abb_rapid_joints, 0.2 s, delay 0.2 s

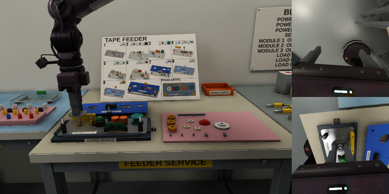R joints 65 3 -91 40 -69 -14 85, 556 -48 73, 0 0 -100, 64 -77 0, 21. L joints 73 58 -94 85 -71 -7 115, 486 356 158, 0 0 -100, 0 -100 0, 110. Torso joints 945. Base. Camera -14 278 307, 63 -71 -31, -76 -65 -4
T_ROB_R: MoveAbsJ [65.4,2.8,-91.1,39.6,-68.9,-13.7,84.7], vmax, fine, tool0;
T_ROB_R: g_MoveTo 20.8;
T_ROB_L: MoveAbsJ [73.5,58.5,-93.5,84.8,-71.5,-6.9,115.4], vmax, fine, tool0;
T_ROB_L: g_MoveTo 110.0;
Set_torso [945.5];
Set_base [0.0,0.0,0.0];

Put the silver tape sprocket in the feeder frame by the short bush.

T_ROB_R: MoveAbsJ [65.2,2.5,-91.2,39.1,-68.7,-13.7,84.5], vmax, fine, tool0;
T_ROB_R: g_MoveTo 0.0;
